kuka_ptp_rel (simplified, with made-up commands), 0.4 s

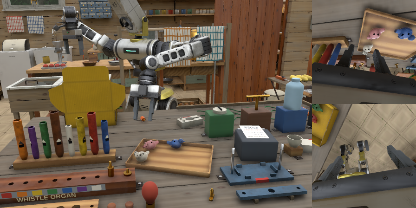R joints 145 50 -113 111 -52 98 -123, 345 -209 315, 0 0 -100, 0 -100 0, 110. L joints 112 63 -120 89 -99 62 -132, 551 422 124, 42 15 -90, -34 94 -1, 47. Torso joints 375. Base. Camera 1270 1005 469, -77 -56 -30, -58 81 -2

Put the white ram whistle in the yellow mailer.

L: PTP_REL {A1 -10.61, A2 -10.31, A3 5.17, A4 -28.83, A5 11.66, A6 -8.57, A7 -24.30}
